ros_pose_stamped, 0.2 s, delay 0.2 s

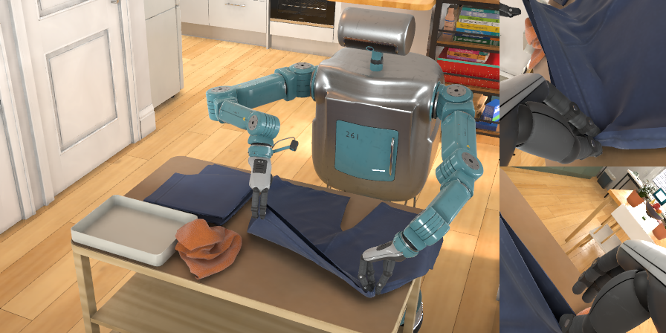R 638 -141 936, 3 0 -100, 96 27 2, 28, tips 17 26 124, 21 69 125, 4 69 125. L 693 185 830, 21 0 -98, 0 100 0, 0, tips 16 -37 126, 23 -51 126, 5 -50 127. Base. Camera 1942 439 1829, -80 -38 -47, -43 91 0
right_pose: {position: {x: 0.6376, y: -0.1411, z: 0.9363}, orientation: {x: 0.603, y: 0.797, z: 0.006, w: 0.011}}
right_gripper: {position: 0.0278}
right_thumb: {thumb_x: 0.0167, thumb_y: 0.0265, thumb_z: 0.1241}
right_index: {index_x: 0.0210, index_y: 0.0691, index_z: 0.1255}
right_middle: {middle_x: 0.0038, middle_y: 0.0694, middle_z: 0.1253}
left_pose: {position: {x: 0.6925, y: 0.1846, z: 0.8301}, orientation: {x: 0.000, y: 0.994, z: -0.002, w: 0.105}}
left_gripper: {position: 0.0000}
left_thumb: {thumb_x: 0.0156, thumb_y: -0.0367, thumb_z: 0.1259}
left_index: {index_x: 0.0233, index_y: -0.0508, index_z: 0.1259}
left_middle: {middle_x: 0.0046, middle_y: -0.0503, middle_z: 0.1272}
base: {forward: 0.0000, left: 0.0000, turn_left: 0.000}

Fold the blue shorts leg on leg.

right_pose: {position: {x: 0.6086, y: -0.1343, z: 0.9412}, orientation: {x: 0.541, y: 0.841, z: -0.001, w: 0.001}}
right_gripper: {position: 0.0307}
right_thumb: {thumb_x: 0.0118, thumb_y: 0.0229, thumb_z: 0.1240}
right_index: {index_x: 0.0210, index_y: 0.0692, index_z: 0.1255}
right_middle: {middle_x: 0.0039, middle_y: 0.0695, middle_z: 0.1253}
left_pose: {position: {x: 0.6930, y: 0.1856, z: 0.8292}, orientation: {x: -0.001, y: 0.994, z: 0.000, w: 0.105}}
left_thumb: {thumb_x: 0.0162, thumb_y: -0.0565, thumb_z: 0.1190}
left_index: {index_x: 0.0203, index_y: -0.0388, index_z: 0.1211}
left_middle: {middle_x: 0.0049, middle_y: -0.0421, middle_z: 0.1231}
base: {forward: -0.0001, left: 0.0000, turn_left: 0.000}
